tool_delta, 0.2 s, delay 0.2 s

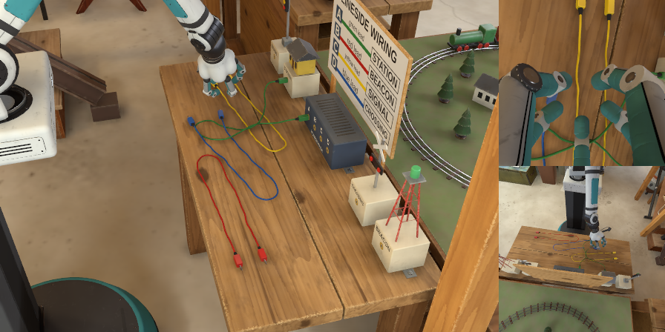R -74 895 1405, 13 87 48, 93 7 -37, 44, tips 0 -30 147, 28 -9 146, 18 24 146, -18 24 147, -28 -9 147. Base. Camera 997, 0 65 76, 100 0 0

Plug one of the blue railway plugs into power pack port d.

R460486507531509475501t500500500i500500500m500500500r500500500l500500500 B500500500
